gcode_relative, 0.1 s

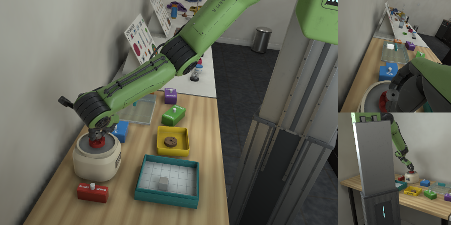R 319 -503 142, 2 -33 -94, -99 -13 3, 22, tips 16 28 124, 24 65 126, 6 65 125, -10 43 56. Base. Camera 806 9 683, -74 -41 -54, -53 84 10

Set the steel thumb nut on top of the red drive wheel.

G91 G1 X-0.3 Y-0.1 Z0.0 A1.5 B0.5 C4.0 S7.9
M100 (thumb) -0.4 -4.0 0.6
M100 (index) 0.5 2.7 0.5
M100 (middle) -0.1 2.4 0.4
